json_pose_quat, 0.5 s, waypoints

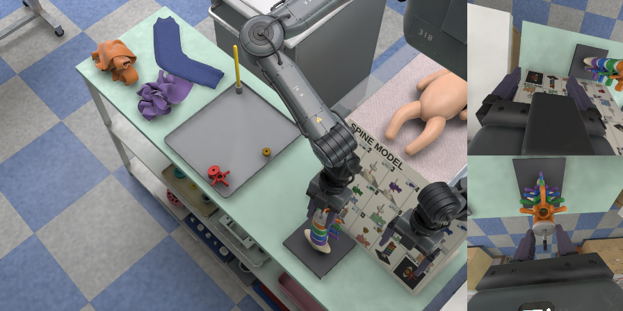R 454 -25 220, 28 6 -96, -16 99 1, 42. L 393 181 233, 29 0 -96, 0 -100 0, 94. Base. Camera 949 312 1504, -31 -42 -85, -73 68 -7
{"right": {"position": [0.454, -0.025, 0.220], "rotation": [0.146, -0.078, 0.986, 0.017], "gripper": 0.042}, "left": {"position": [0.393, 0.181, 0.233], "rotation": [0.000, 0.989, 0.000, 0.148], "gripper": 0.094}, "base": [0.000, 0.000, 0.000]}

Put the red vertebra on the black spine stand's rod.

{"right": {"position": [0.454, -0.025, 0.232], "rotation": [0.145, -0.078, 0.986, 0.017], "gripper": 0.057}, "left": {"position": [0.393, 0.182, 0.232]}}
